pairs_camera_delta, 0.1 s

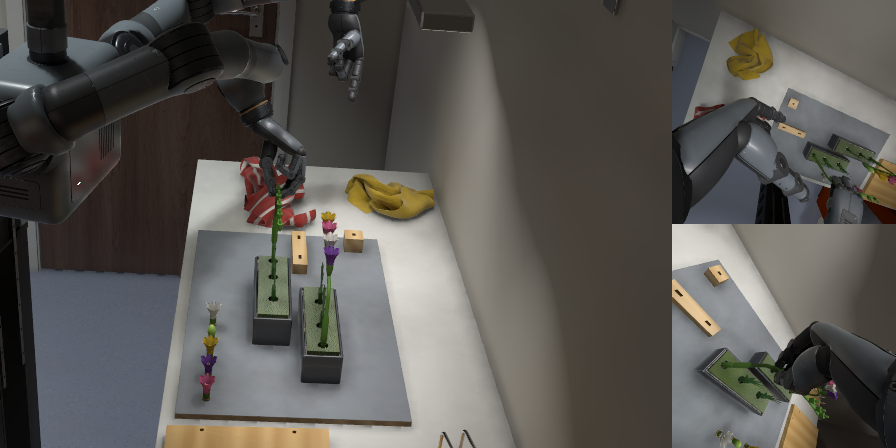R -110 -65 1861, -14 99 7, 98 13 14, 2, tips 17 38 123, 24 56 124, 6 56 124, -14 43 56. L 9 -304 2020, -31 82 -48, -26 -55 -79, 70, tips 17 12 122, 29 -105 124, 6 -44 75, -13 -41 66. Base. Camera 1092, 9 -87 -48

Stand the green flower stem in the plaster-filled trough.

R: position x=+0 y=+1 z=+1 grip=-2 thumb thumb_x=+2 thumb_y=+13 thumb_z=-5 index index_x=-1 index_y=-7 index_z=-3 middle middle_x=+0 middle_y=-6 middle_z=-3 ring ring_x=+0 ring_y=+0 ring_z=+0 | L: position x=+0 y=+0 z=+0 grip=+1 thumb thumb_x=+0 thumb_y=+0 thumb_z=+0 index index_x=+0 index_y=+0 index_z=+0 middle middle_x=+0 middle_y=+0 middle_z=-1 ring ring_x=+0 ring_y=+0 ring_z=+0 | base forward=+0 left=+0 turn_left=+0.0
